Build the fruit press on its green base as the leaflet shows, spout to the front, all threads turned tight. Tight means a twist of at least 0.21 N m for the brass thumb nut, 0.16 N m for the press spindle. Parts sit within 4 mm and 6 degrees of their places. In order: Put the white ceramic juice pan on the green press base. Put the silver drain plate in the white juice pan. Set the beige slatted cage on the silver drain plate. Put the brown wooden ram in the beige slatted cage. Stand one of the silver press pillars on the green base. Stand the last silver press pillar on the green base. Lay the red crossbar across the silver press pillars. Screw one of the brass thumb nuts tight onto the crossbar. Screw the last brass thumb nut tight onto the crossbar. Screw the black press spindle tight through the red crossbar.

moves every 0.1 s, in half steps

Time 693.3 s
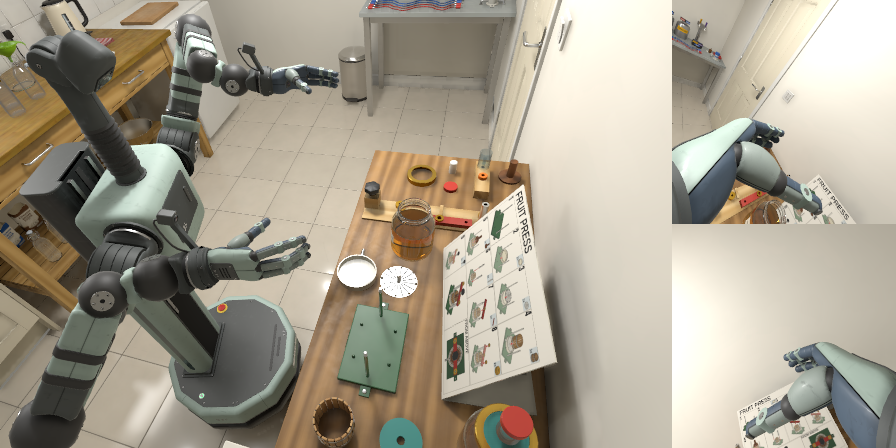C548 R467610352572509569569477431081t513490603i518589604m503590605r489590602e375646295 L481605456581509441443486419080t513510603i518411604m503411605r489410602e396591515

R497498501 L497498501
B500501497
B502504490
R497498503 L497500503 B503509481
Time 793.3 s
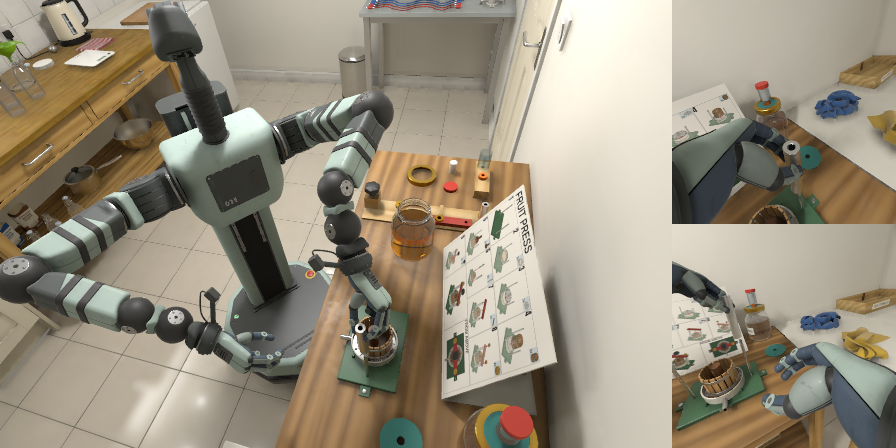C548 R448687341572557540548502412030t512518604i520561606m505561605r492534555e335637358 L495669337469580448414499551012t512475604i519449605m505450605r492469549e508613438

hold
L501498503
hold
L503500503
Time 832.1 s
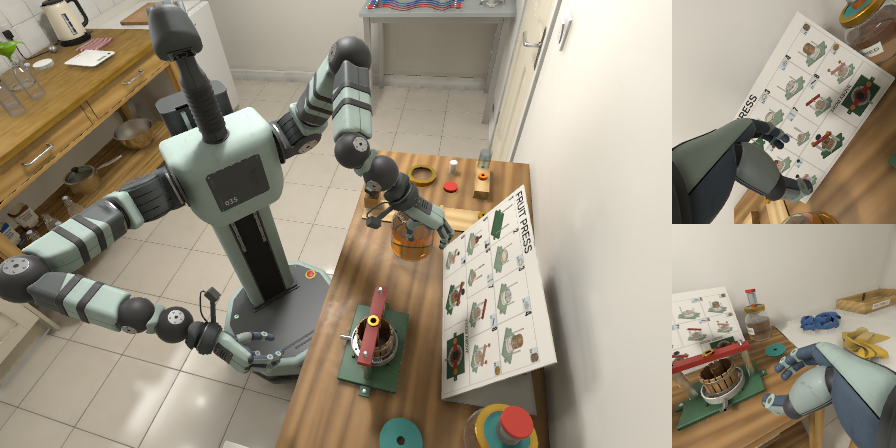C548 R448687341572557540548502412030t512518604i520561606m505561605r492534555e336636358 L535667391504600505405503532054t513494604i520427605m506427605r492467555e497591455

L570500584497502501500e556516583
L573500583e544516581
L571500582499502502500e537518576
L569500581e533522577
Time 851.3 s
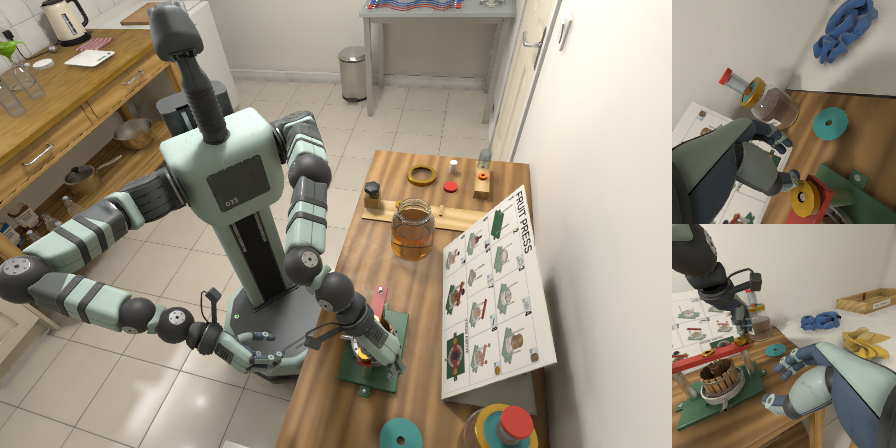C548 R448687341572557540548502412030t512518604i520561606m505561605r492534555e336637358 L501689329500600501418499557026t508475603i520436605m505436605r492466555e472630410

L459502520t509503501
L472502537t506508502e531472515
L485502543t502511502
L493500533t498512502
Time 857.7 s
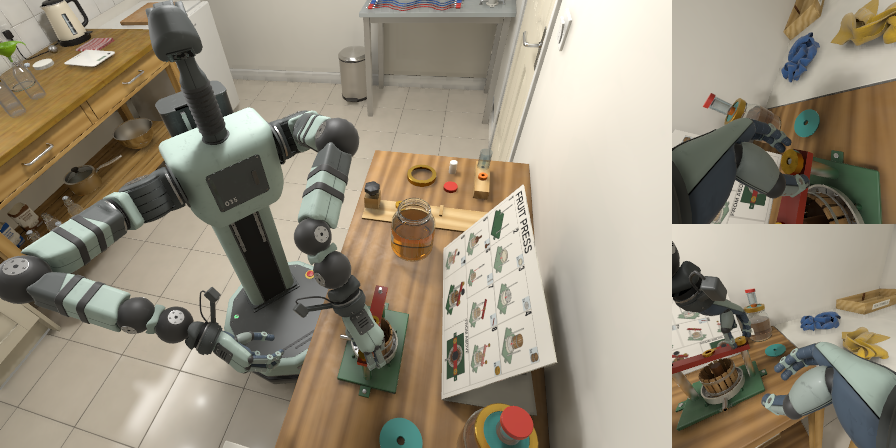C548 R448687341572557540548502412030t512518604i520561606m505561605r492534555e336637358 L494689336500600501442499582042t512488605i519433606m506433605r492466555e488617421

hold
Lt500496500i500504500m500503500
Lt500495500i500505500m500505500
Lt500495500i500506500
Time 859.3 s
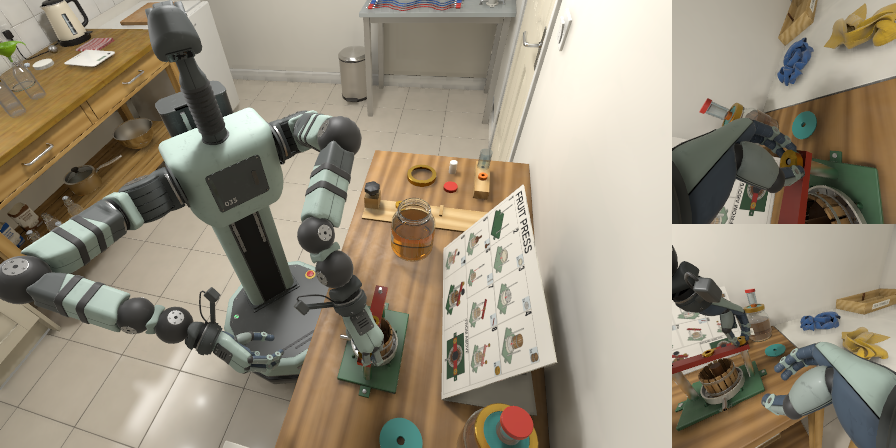C548 R448687341572557540548502412030t512518604i520561606m505561605r492534555e335637358 L494689336500600501449499586018t513477604i521448605m504444605r492466552e489616421

L501498504498538499500r500500498
L501498503500544500500
L501498503500546500500m501515493r500500498e533510516
L499498504500540500500
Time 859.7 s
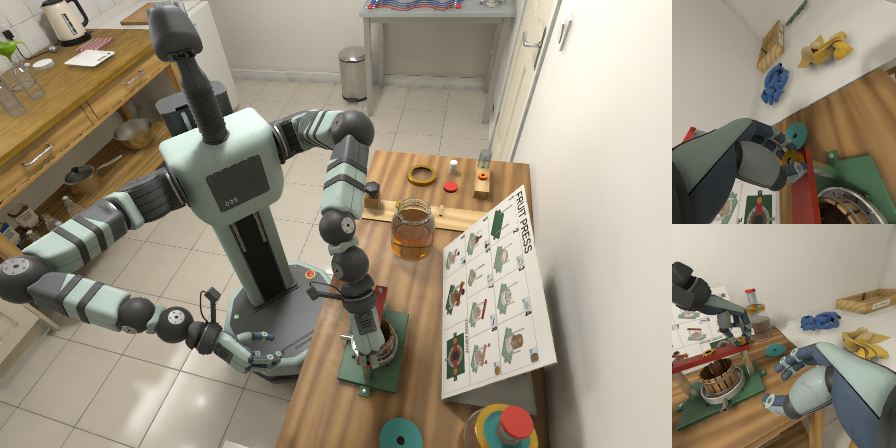C548 R448687341572557540548502412030t512518604i520561606m505561605r492534555e336637358 L495689336501600501475499597017t519477604i521447606m503447604r492466550e496616426

L499498504500528500500t495468485m502513494r500499498
L497498503500520500500t492468485i496519492
L497498503500516500500
L497498503500516500500
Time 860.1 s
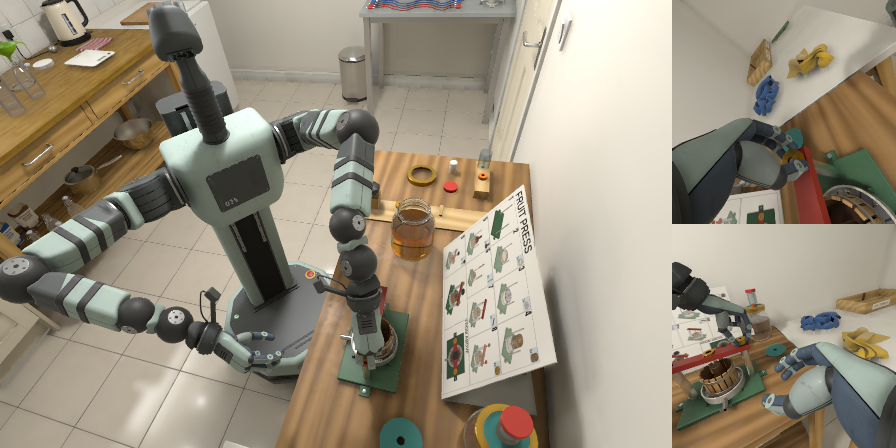C548 R448687341572557540548502412030t512518604i520561606m505561605r492534555e335637358 L495689336502600501493499600016t522476604i523448605m504446605r492465548e499617427

L499498502500496500500t489469485i494517493r500499499
hold
hold
L501498503t489469485
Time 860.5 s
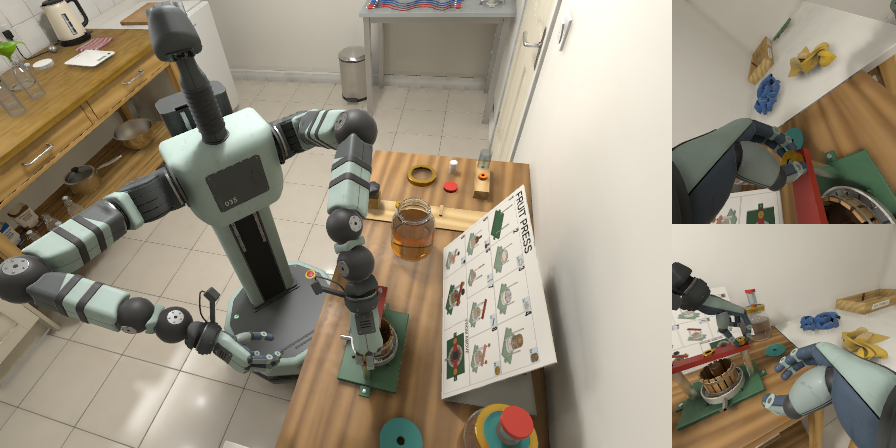C548 R448687341572557540547501412030t512518604i520561606m505561605r492534555e335637358 L494689336502600501489499599016t519476604i522449605m505445605r492464547e498617427

hold
R497498501t501498500i500502500m500502500 Lt495480493i497510497m500509496
R484498499500502500500t501494500i500505500m500506500 L503496503t499496499i499502499m500502499
R464500494500504500500t500491500i500509500m500509500 Lt500501500i500499500m500499500
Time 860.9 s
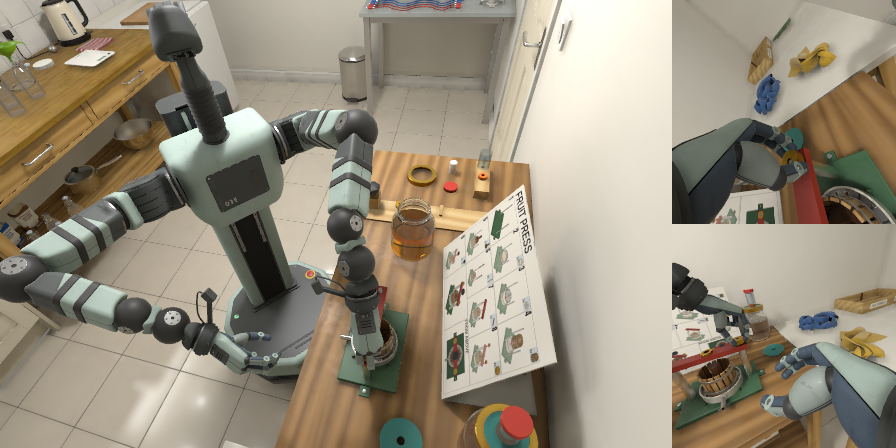C548 R445687340572557539547502412036t513515605i520564606m505564605r492534555e334637359 L494689336502600501489499599019t520477604i522447605m505445605r492464547e498617427

R440500490500508500500t500489500i499510500m500510500
R419500484500510500500i499508500m500508500 Lt499500500m500499500
R405498482500510500500t500495500 Lt499500500i500500499m500499500
R399500480500512500500 L501492504t499503500i500497500m500496500
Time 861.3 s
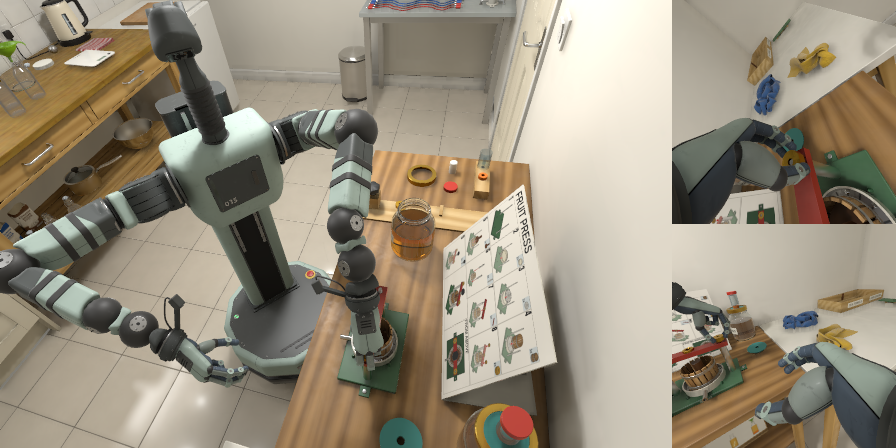C548 R427687336575556534540502408055t513506605i519573606m505573605r492534555e319643368 L494689336502600501489499599022t521479605i522446605m505443605r492464547e498617427

R399500480500512500500 L502482505t495506500i499490500m500492500r500501503
R400500478500512500500 L500468511499498504500t493510500i499486500m500489500r500501504
R400500478500512500500 L498450525494494511500t494510500i498487500m500489500r500501504
R401500480499512502500 L498438542492490516500t496510500i499489500m500489500r500501505
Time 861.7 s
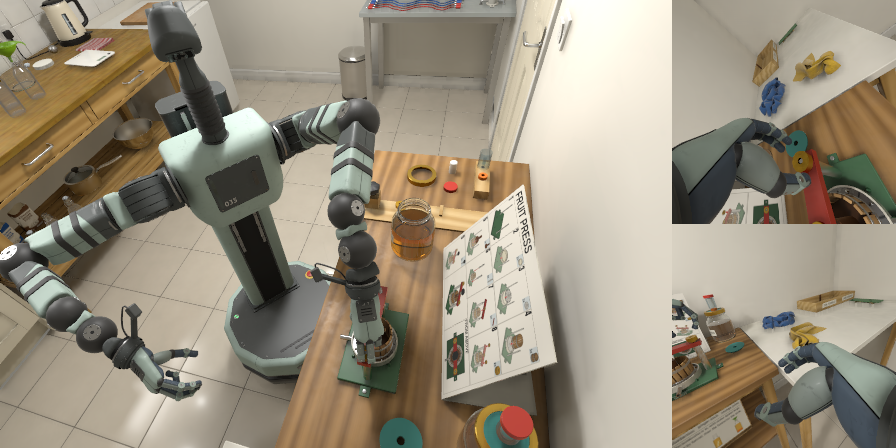C548 R405688330579556526531502405056t512505605i519573606m505574605r492534555e305656384 L494681339497600498486501599045t514489605i521432605m505431605r492465551e500613431

R409500483499510502500 L497440556490486522500t498507500i499493500r500501504
R423498484500508500500 L497444564488482528500m500497500r500501504
R444500489500506500500 L496446566488482530500
R463500491500504500500 L496446566488482528500
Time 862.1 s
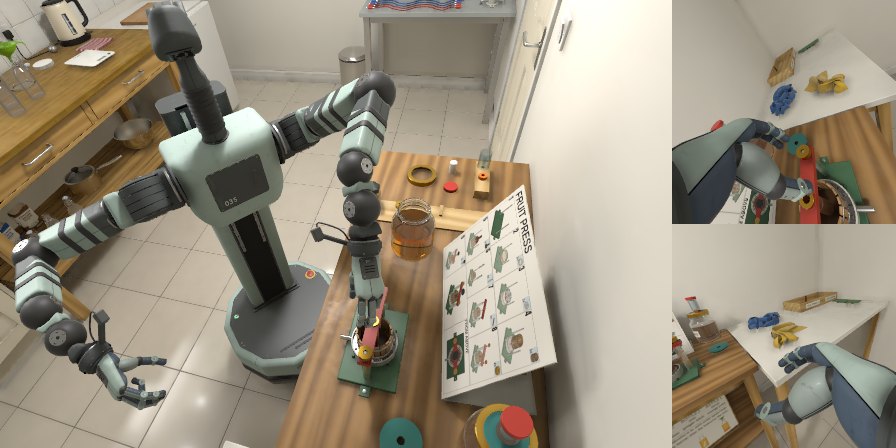C548 R390688327580556522525501403056t512505605i519573606m505574605r492534555e301664395 L493668352478597488473506596056t513495605i520426605m505426605r492466555e510608447

R476498496500504500500 L496446566488482528500
R482498498 L496446566488482528500e538508579
R489498500 L496448566490482528500
R496498501 L496448566490482528500
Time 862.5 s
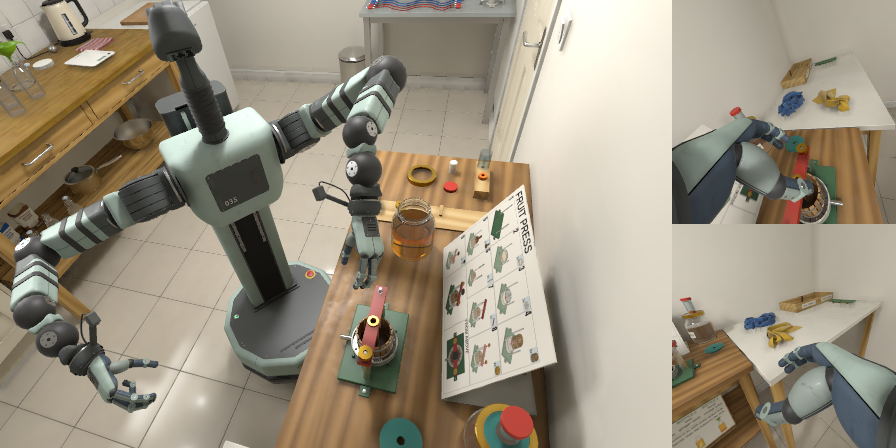C548 R386688326580556521524502403056t512505605i519573606m505574605r492534555e301665397 L491656366461589475458506590056t513495605i520426605m505426605r492466556e518608466

R497498501 L494446566488482528500
R497498501 L494446566488482528500
L494448566488482528500
L495452564488484528500
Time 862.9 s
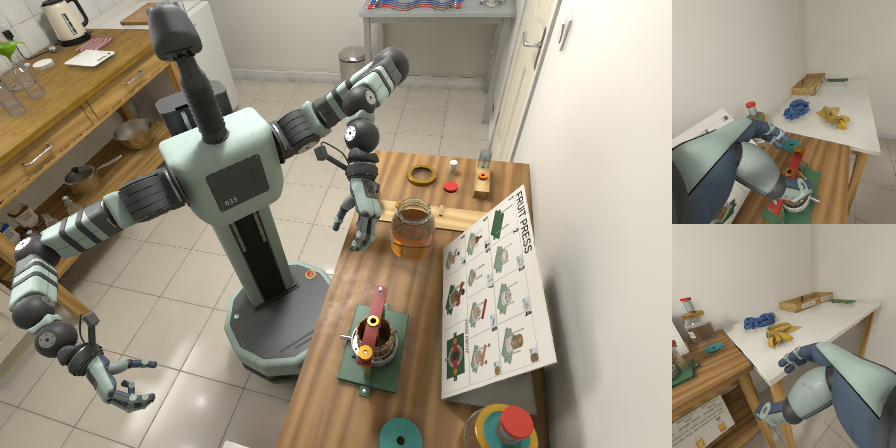C548 R386688326580556521524502403056t512505605i519573606m505574605r492534555e301665397 L490645377449578463446505584056t513495605i520426605m505426605r492466556e522612483

L495456556490486524500
L497464545492488518500
L497474533494492513500
L498482523497494509500
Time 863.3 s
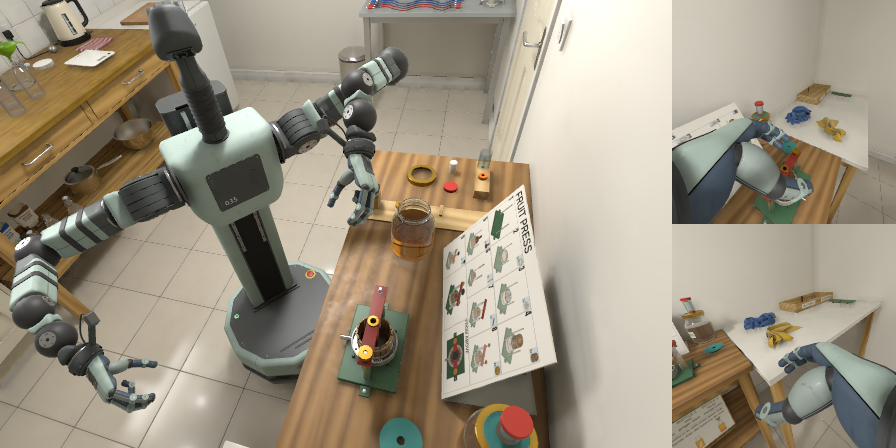C548 R386688326580556521524502403056t512505605i519573606m505574605r492534555e301665397 L489637387442566452437501578056t513495605i520426605m505426605r492466556e523616494

L499488515498496506500
L499492510499498504500
L499494508
L500496506499500502500
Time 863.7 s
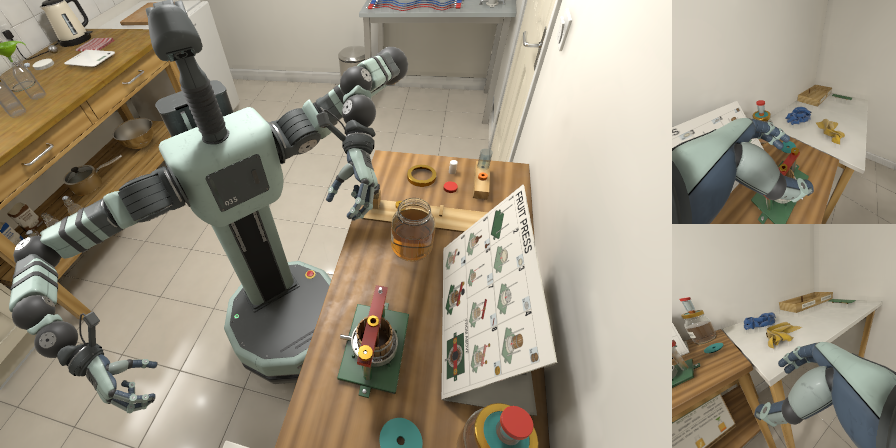C548 R386688326580556521524502403056t512505605i519573606m505574605r492534555e301665397 L489635389441564451436500577056t513495605i520426605m505426605r492466556e523617496

hold
L499498504
hold
hold
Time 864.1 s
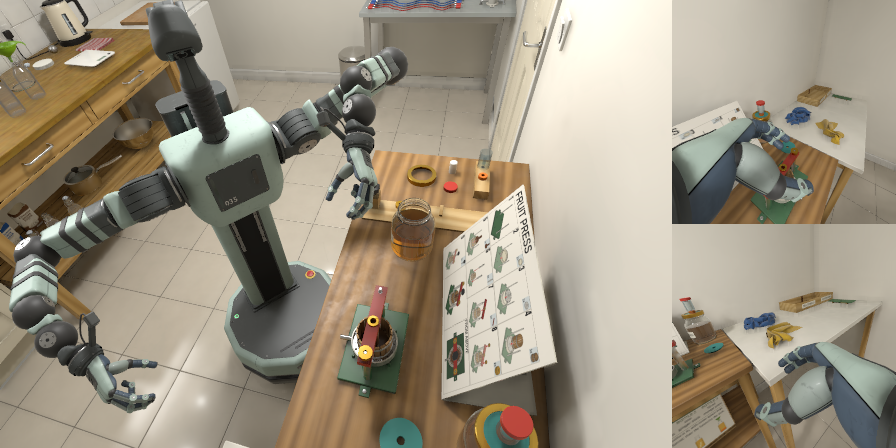C548 R386688326580556521524502403056t512505605i519573606m505574605r492534555e301665397 L488635389441564451436500577056t513495605i520426605m505426605r492466556e523617496

hold
hold
B500500503
B500500512
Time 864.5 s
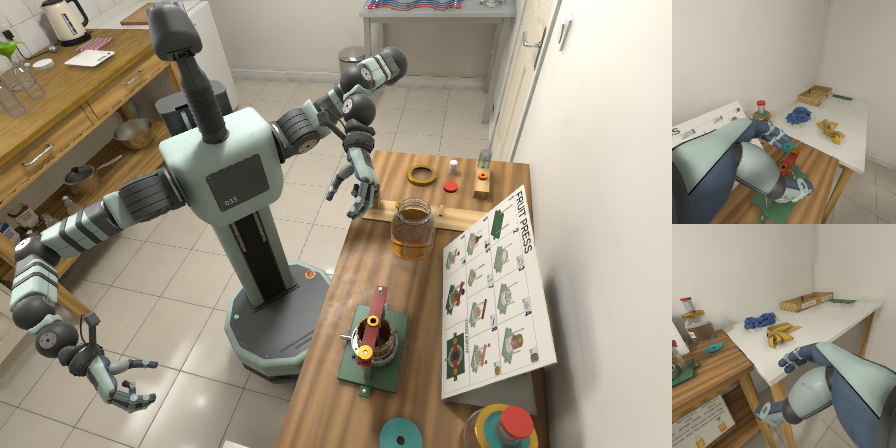C548 R387688326580556521525502403056t512505605i519573606m505574605r492534555e301665396 L489635390441564451436500577056t513495605i520426605m505426605r492466556e523617497

B501501527
B501501542
B501501555
B501502564
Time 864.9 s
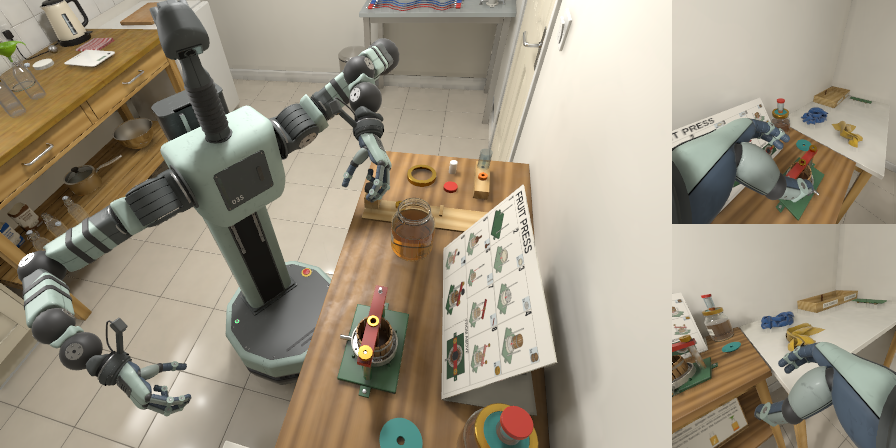C548 R407688324576556532538502407056t512505605i519573606m505574605r492534555e310665385 L499635402448564443426500567056t513495605i520426605m505426605r492466556e519617510

B501502569
B501502569
B502501566
B502501559
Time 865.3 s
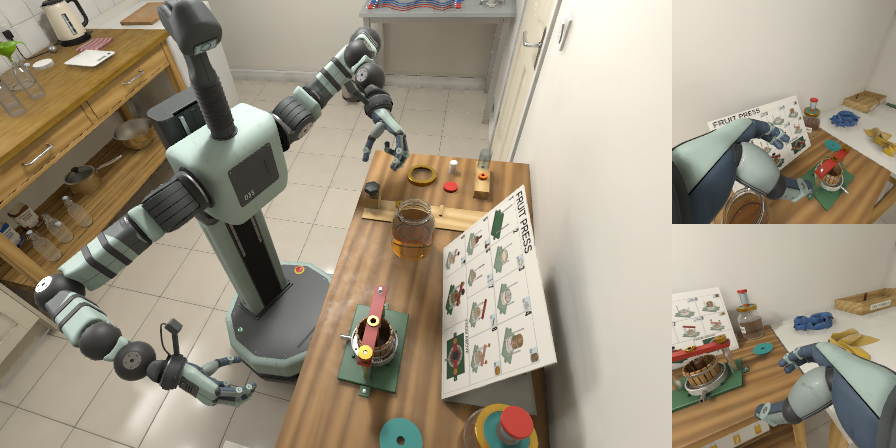C548 R437688328568556547556502417056t512505605i519573606m505574605r492534555e330665367 L512635423461564434414500550056t513495605i520426605m505426605r492466556e508617533

B501501547
B500501533
B500501518
hold
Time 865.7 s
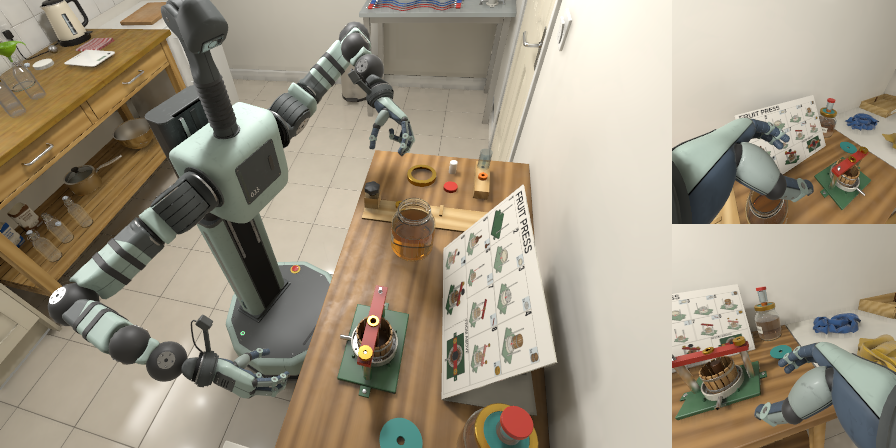C548 R449688332564556553563502422056t512505605i519573606m505574605r492534555e342665360 L515635433467564430410500543056t513495605i520426605m505426605r492466556e501617544

hold
hold
L499500502
hold
hold
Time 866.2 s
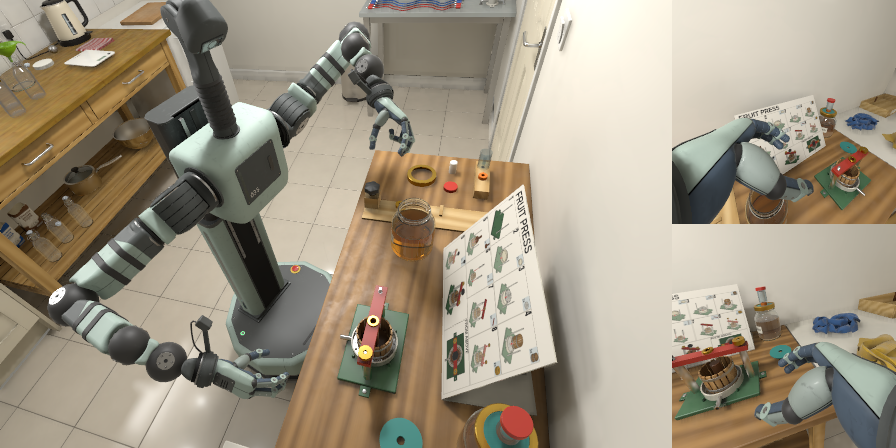C548 R449688331564556553563502422056t512505605i519573606m505574605r492534555e342665360 L515635432467564431410500543056t513495605i520426605m505426605r492466556e501617544

L500506506501504498500t500498500i500501500m500501500
L502516511504508495500t500493500i500503500m500503500r500500499
L504532518506514489500t500499500i500501500m500501500r500499500
L509546524510520484500t500501500
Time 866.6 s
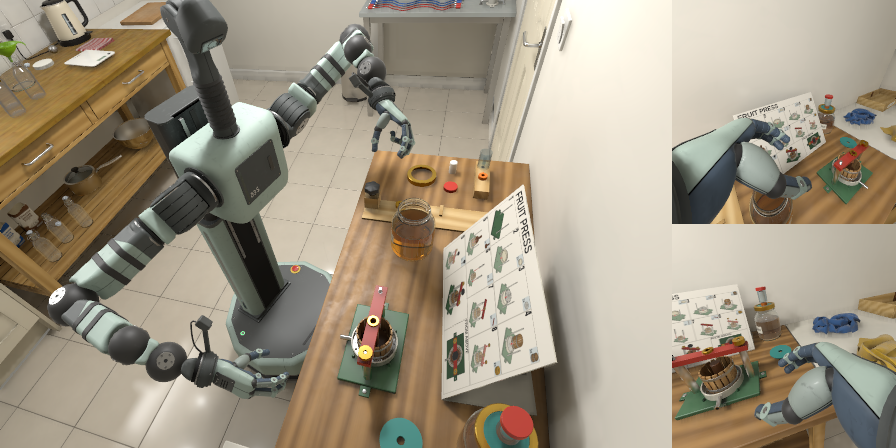C548 R449688331564556553563502422056t512505605i519573606m505574605r492534555e342665360 L516639434466567434412502548050t513491605i520428605m505428605r492466555e501620546

L511556529512524483500
L512560532513526481500t500502500
L510562533512528479500r500501500
L510562533512528479500
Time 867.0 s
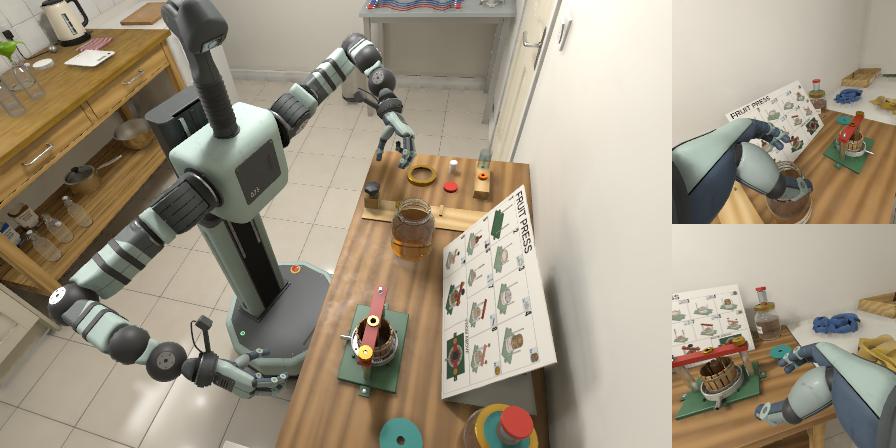C548 R449688332564556553563502422056t512505605i519573606m505574605r492534555e342665360 L518652441465578448424509565053t513494605i520428605m505427605r492466556e502628550

L510562533514526479500
L510562533514526479500
L510562531514528479500
L510562531514528479500
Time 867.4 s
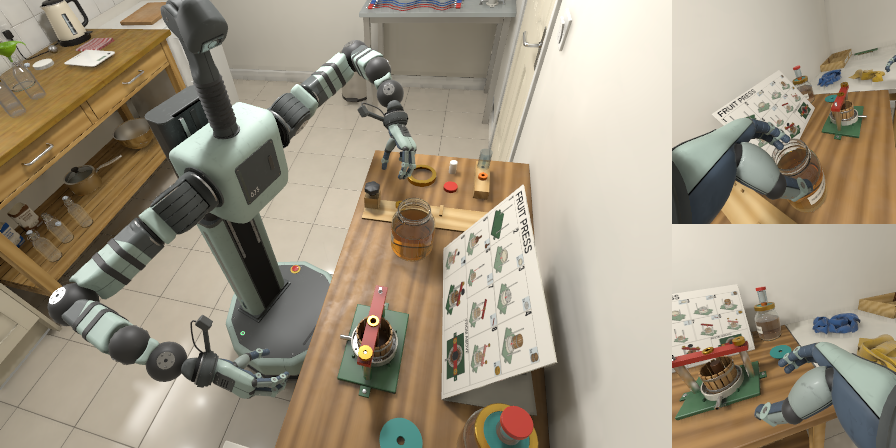C548 R449688332564556553563502422056t512505605i519573606m505574605r492534555e342665360 L521667448468587463441513580053t513494605i520428605m505427605r492467556e501634553

L510564533514528479500
L510564533514528479500
L508562532514528479500
L508562530514526479500
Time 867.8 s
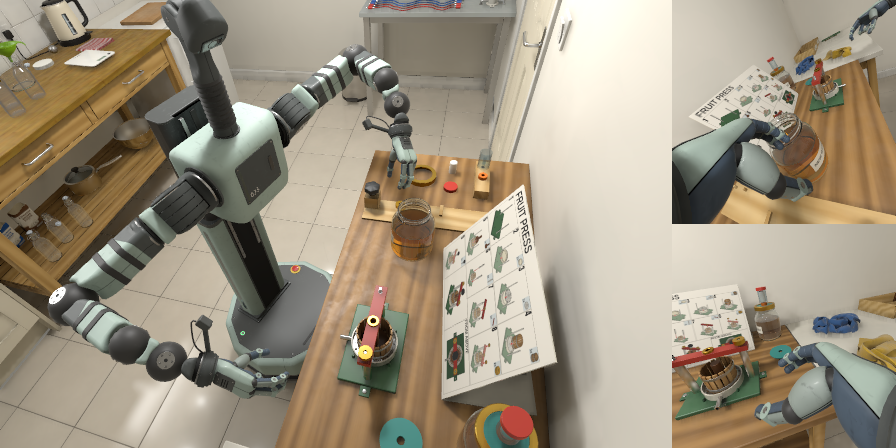C548 R449688332564556553563502422056t512505605i519573606m505574605r492534555e342665360 L523681456476595478461512591053t513494605i520428605m505427605r492467556e501638554

L510564531514526479500
L508564532513528481500
L508562532513528481500
L508562532514526479500
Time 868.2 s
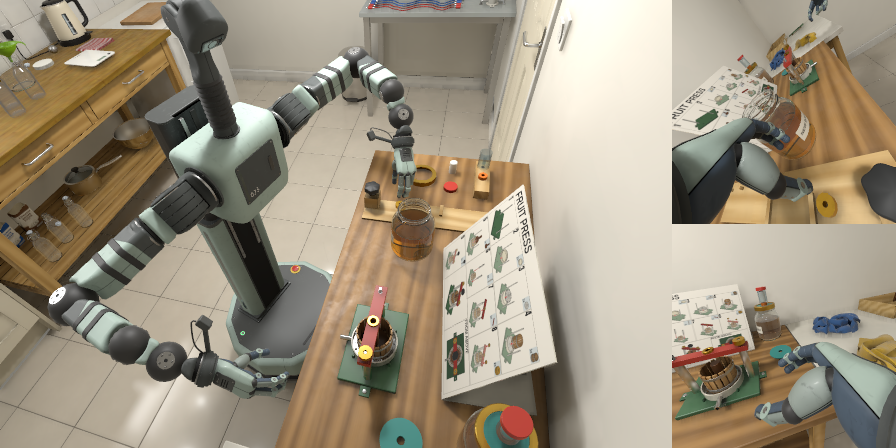C548 R449688332564556553563502422056t512505605i519573606m505574605r492534555e342665360 L526695463487599491482507598053t513494605i520428605m505427605r492467556e502640554

L507562530511524481500
L506558525510522484500
L504546518508516488500
L502536511505510491500
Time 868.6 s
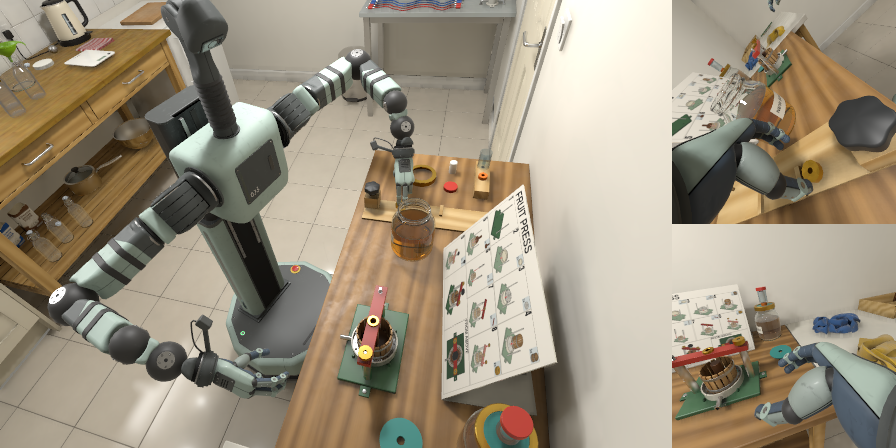C548 R449688332564556553563502422056t512505605i519573606m505574605r492534555e342665360 L528708469498600500499500600053t513494605i520428605m505427605r492467556e503641553

L500526506
L501516504
L499510502
L497508501
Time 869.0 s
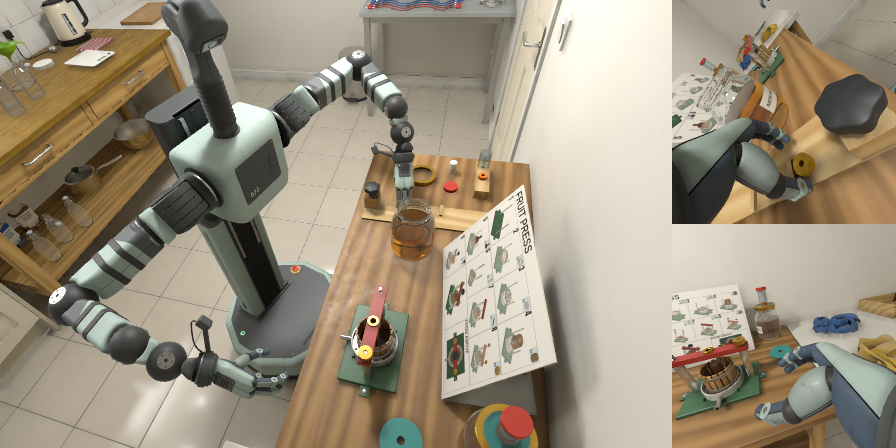C548 R449688332564556553563502422056t512505605i519573606m505574605r492534555e342665360 L528713469500600501501499600053t513494605i520428605m505427605r492467556e503642552

hold
L500502500
hold
hold
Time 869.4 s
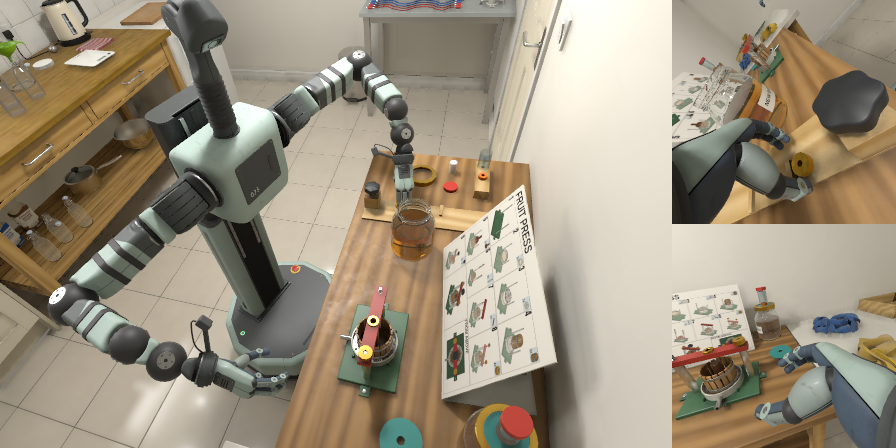C548 R449688332564556553563502422056t512505605i519573606m505574605r492534555e342665360 L528713469500600501501499600053t513494605i520428605m505427605r492467556e503642552

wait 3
L497498501
hold
L498500499
hold
hold
L501504504500502500500t500499500i500501500m500502500
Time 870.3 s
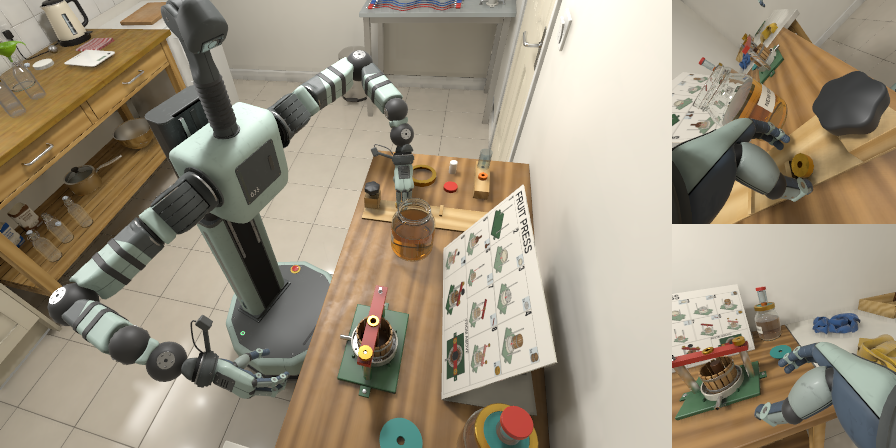C548 R449688332564556553563502422056t512505605i519573606m505574605r492534555e342665360 L528713469500600501501499600053t513494605i520428605m505427605r492467556e504642552

L501510504t500496500i500505500m500505500
L501516504
L499518502t500496500i500505500m500505500
L499516502500500500500t500496500i500505500m501505500
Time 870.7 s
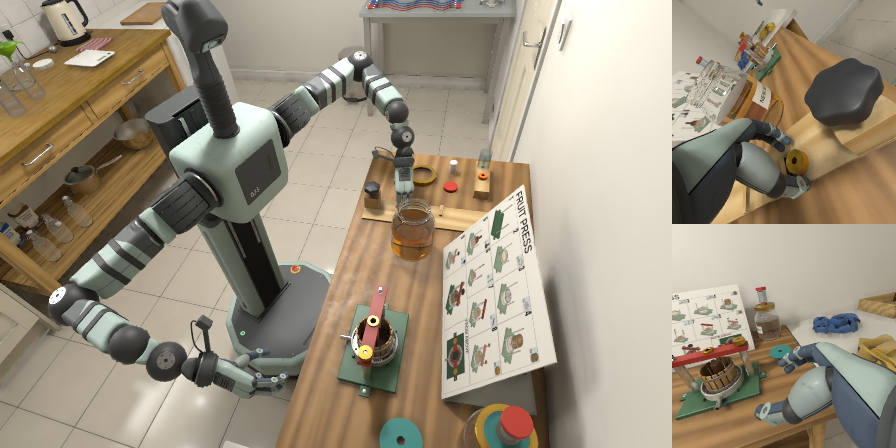C548 R449688332564556553563502422056t512505605i519573606m505574605r492534555e342665360 L528717469500600501501499600045t513490605i520432605m505432605r492467556e504642551

L499512502t500496500i500505500m501505500
Lt500496500i500505500m500505500
Lt500496500i500505500m500505500
L497500501t500496500i500505500m500505500
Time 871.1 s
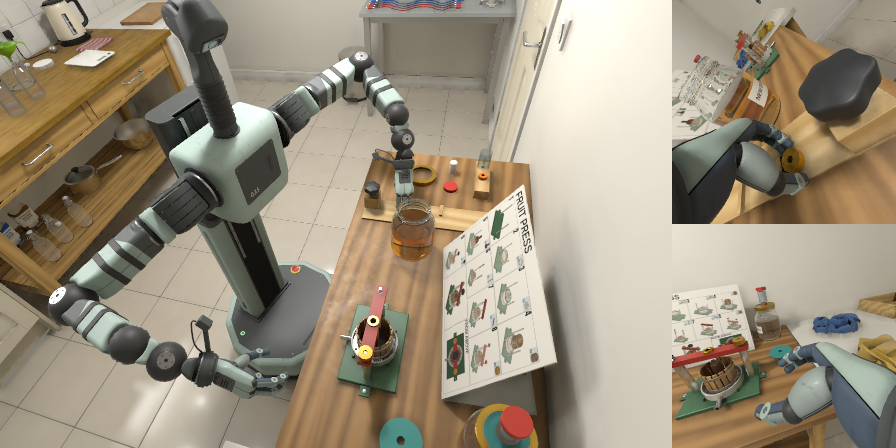C548 R449688332564556553563502422056t512505605i519573606m505574605r492534555e342665360 L529718470500600501501499600034t513486605i520438605m505438605r492467556e504642551

Lt500495500i500506500m500505500
Lt500495500i500506500m500505500
Lt500495500i500506500m500505500
Lt500495500i500506500m500505500
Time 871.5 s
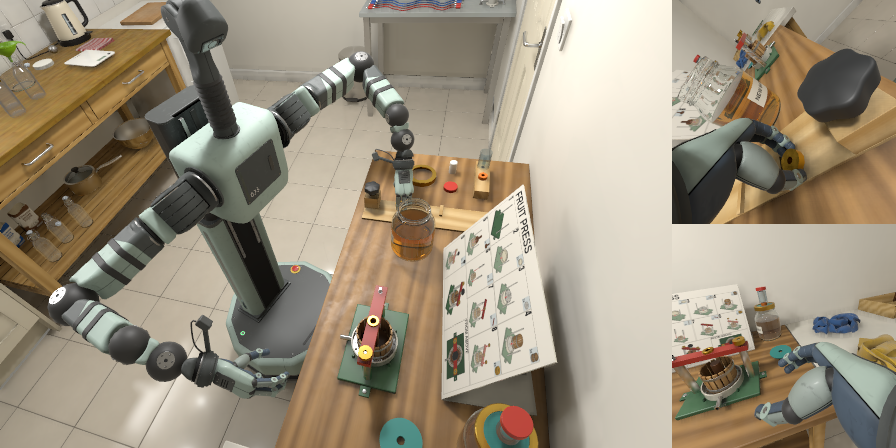C548 R449688332564556553563502422056t512505605i519573606m505574605r492534555e342665360 L528719469500600501501499600024t513481605i520445606m505444606r492467556e504642551

Lt500496499i499502499m500501499
Lt500490497i499503498m500503498r500499499
L500492500t501485496i499505498m500505497r500500497
L500480500t501484496i499507498m499507497
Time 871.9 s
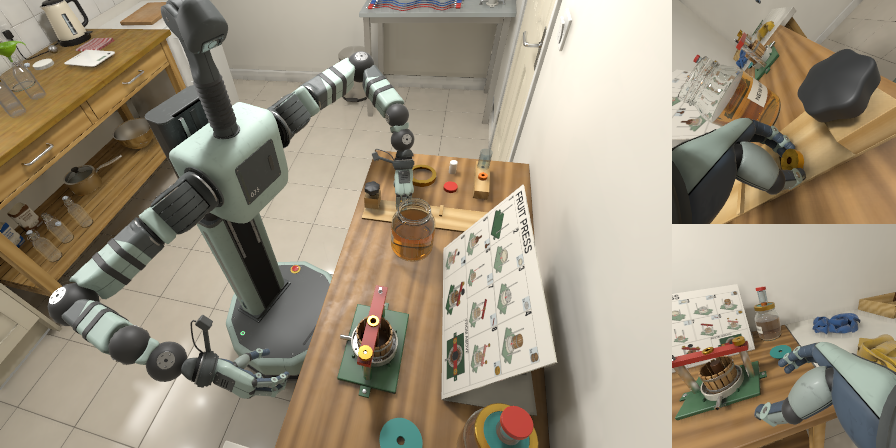C548 R449688332564556553563502422056t512505605i519573606m505574605r492534555e342665360 L528718469500600501501499600022t513480604i520445605m506444605r492466554e504642551

L498460495500498500500i499508498r500500498
L495436485500496500500t501486497r500500498
L492416474500492500500r500500498e502480494
L489408464500490500500r500500498
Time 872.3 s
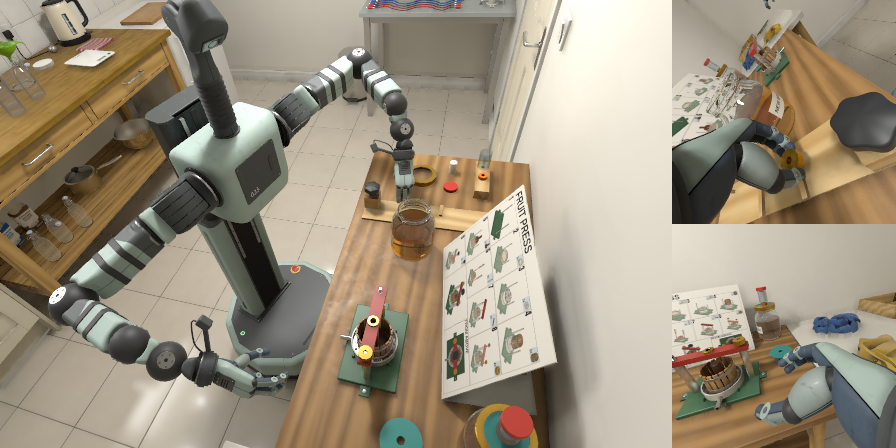C548 R449688332564556553563502422056t512505605i519573606m505574605r492534555e342665360 L528705466500600501498499600021t513479604i520446605m505445605r492466552e504639551

L487406459500488500500
L488404456500488500500r500500498
L487408453500486500500
L485412446500486500500
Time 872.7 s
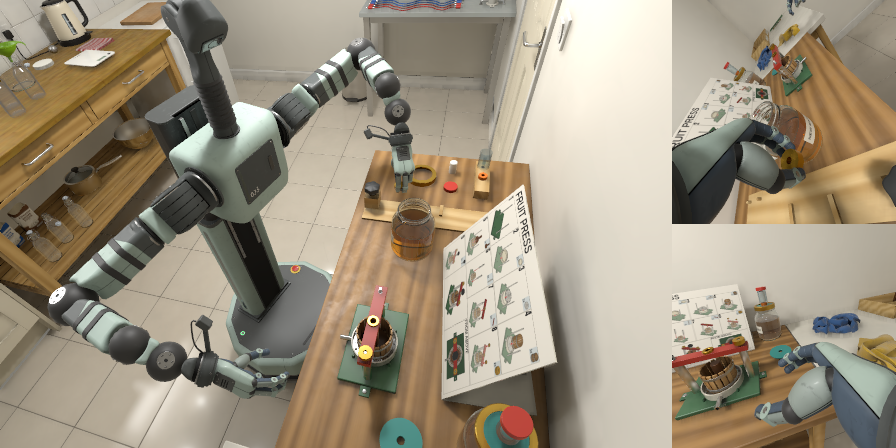C548 R449688332564556553563502422056t512505605i519573606m505574605r492534555e342665360 L525685456500600501488499599021t513479605i520446605m505445605r492466549e506628545

L483424435500486500500t501486496r500499498
L481438421500486500500
L480456412498486499500
L478478405497486501500
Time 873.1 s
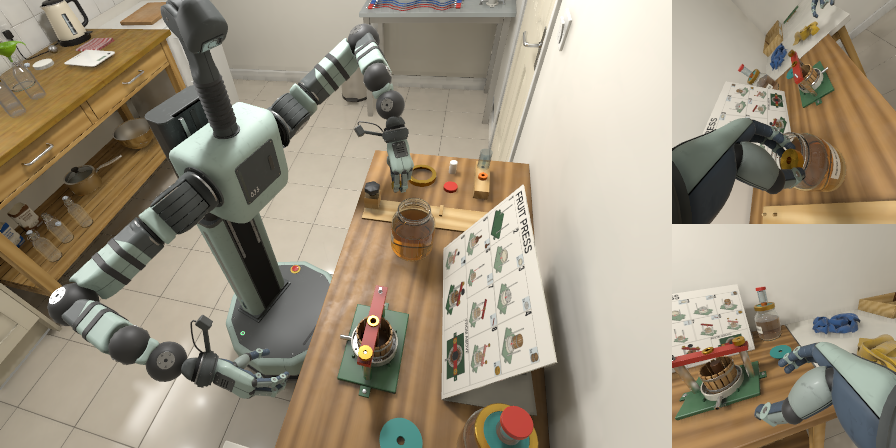C548 R449688332564556553563502422056t512505605i519573606m505574605r492534555e342665360 L521672439500600501478499598021t513479604i520446605m505445605r492465548e508614531

L475492400499486502500r500499499e514462399
L475498402500488500500e510472393
L475498402498488499500
L475498402498488499500
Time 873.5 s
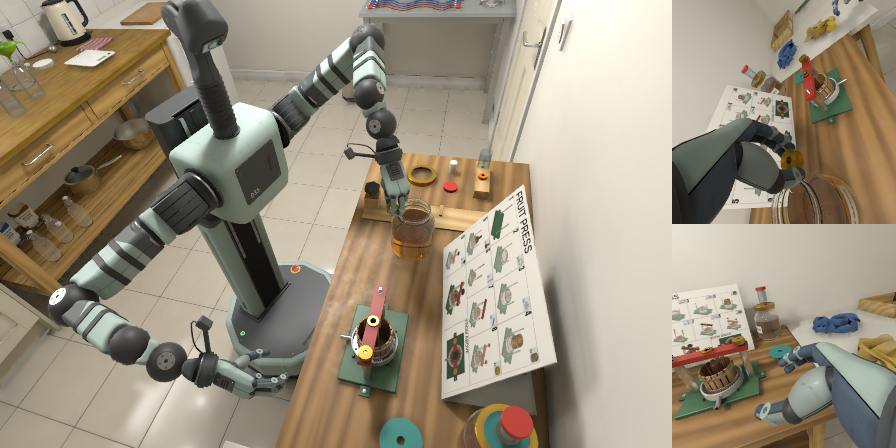C548 R449688331564556553563502422056t512505605i519573606m505574605r492534555e342665360 L517671420499600502470498595021t513479604i520446605m505445605r492464547e509606508

L477498403498488499500
L477502403498488499500
L477508403498486499500
L477516403500486500500e474512391
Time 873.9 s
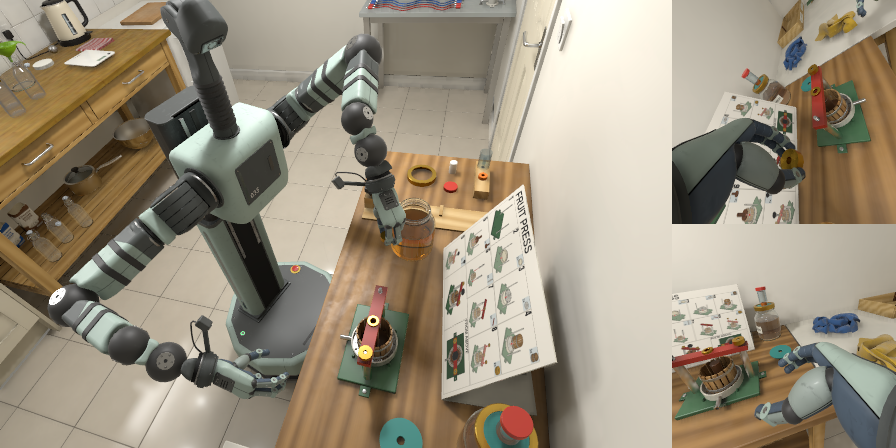C548 R449688331564556553563502422056t512505605i519573606m505574605r492534555e342665360 L511672395499600501460499591021t513479604i520446605m505445605r492464547e505604484

L478522410500488500500e474522398
L481528421498490499500
L486530442498492499500
L490528467
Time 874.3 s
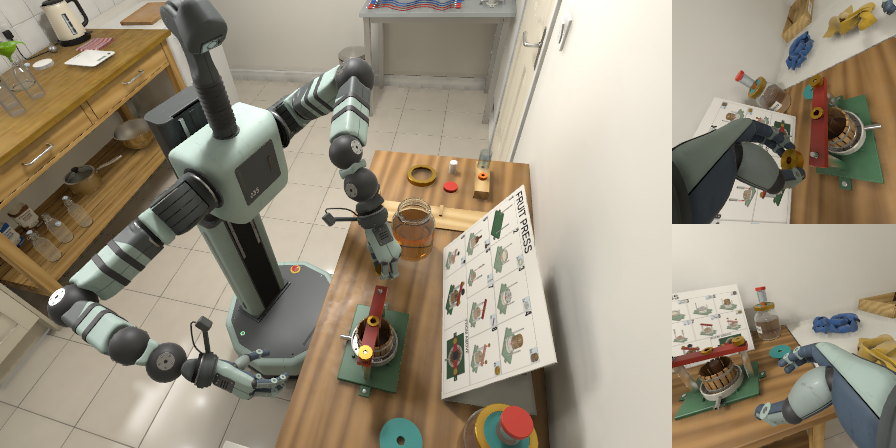C548 R449688331564556553563502422056t512505605i519573606m505574605r492534555e342665360 L507678377499600501453498588021t513479604i520446605m505445605r492464547e499609465

L495524483498498499500
L499518496498498499500
L500512500
L499508502
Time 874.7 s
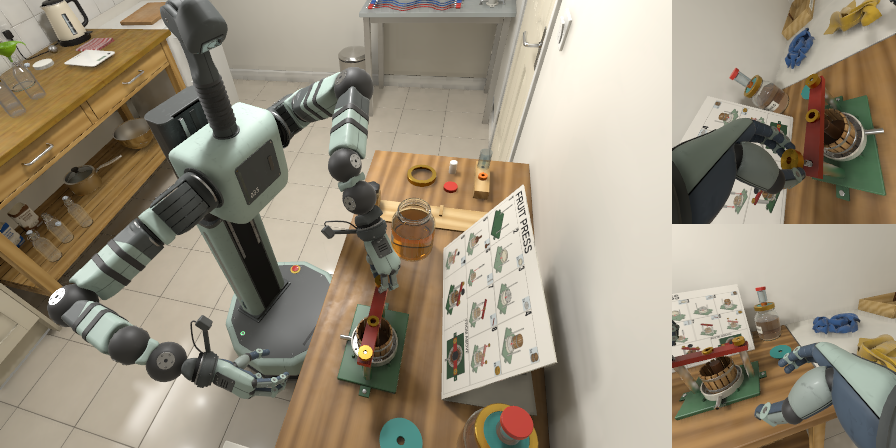C548 R449688331564556553563502422056t512505605i519573606m505574605r492534555e342665360 L506683374499600501451499587021t513479604i520446605m505445605r492464547e498611461

L499504502
L499502504
L499500504
hold
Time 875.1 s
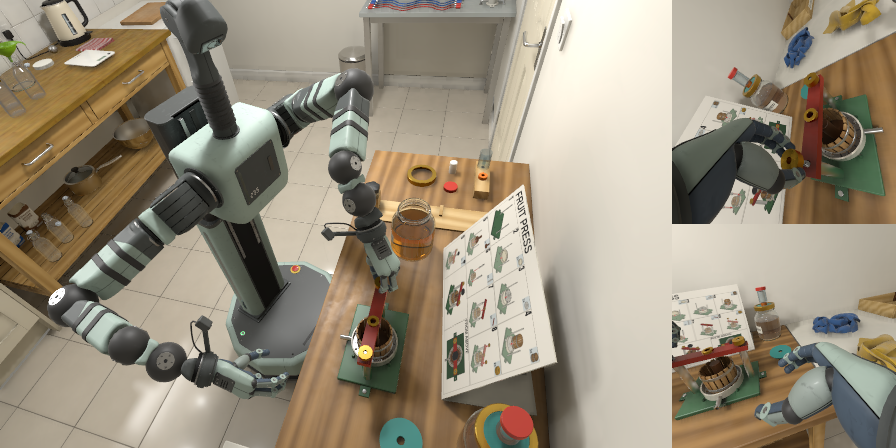C548 R449688331564556553563502422056t512505605i519573606m505574605r492534555e342665360 L506684374499600501452499587021t513479604i520446605m505445605r492464547e499612461

hold
hold
hold
L501498504
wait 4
L497500501
L496504501497500501500
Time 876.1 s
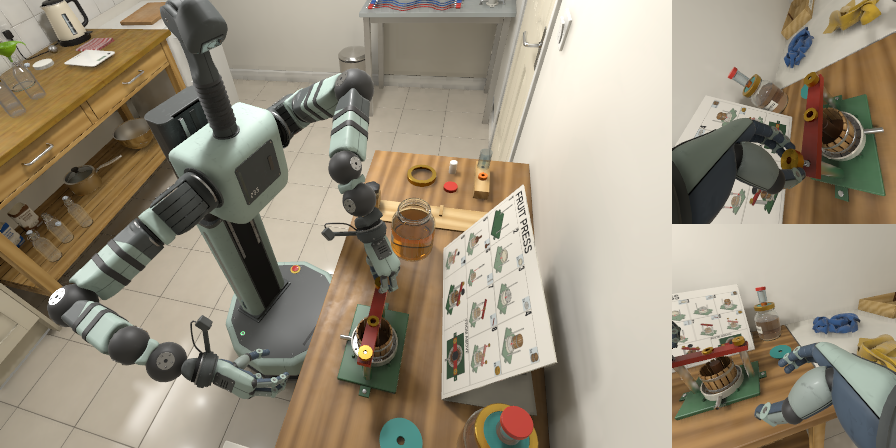C548 R449688331564556553563502422056t512505605i519573606m505574605r492534555e342665360 L506684374499600500452499587021t513479604i520446605m505445605r492464547e499612461

L497508501
L499508502
L499510504
L499510504
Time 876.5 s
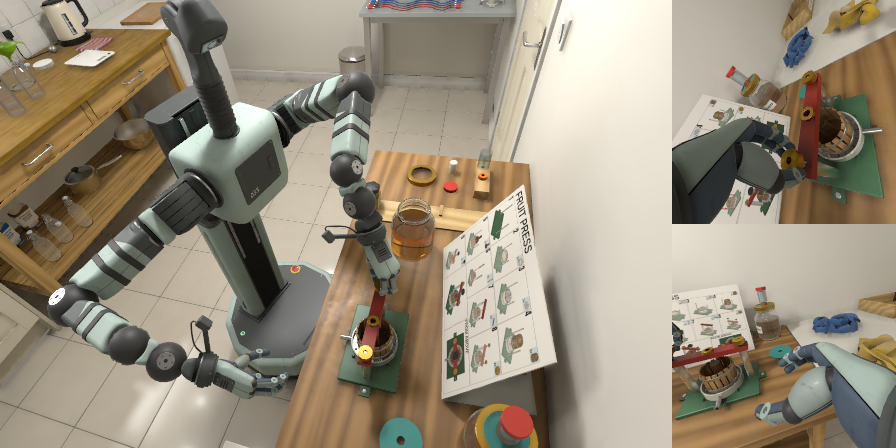C548 R449688331564556553563502422056t512505605i519573606m505574605r492534555e342665360 L506686374498600500452499587021t513479604i520446605m505445605r492464547e499613461

L499508504500504500500
L499504502500508500500
L499504502500516500500
L499504504500524500500
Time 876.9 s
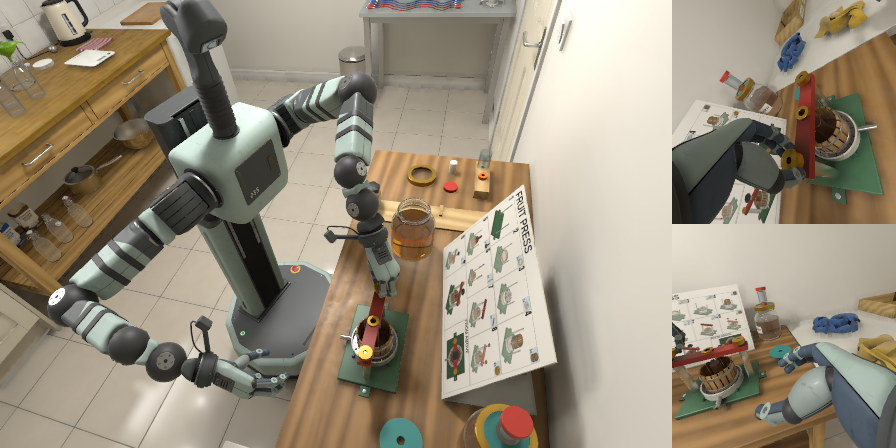C548 R449688331564556553563502422056t512505605i519573606m505574605r492534555e342665360 L505688373498600500460499592021t513479604i520446605m505445605r492464547e501614462

L499502504500530500500
L501500504500534500500
L501500504500534500500t499486496m501507498
L499500504500534500500
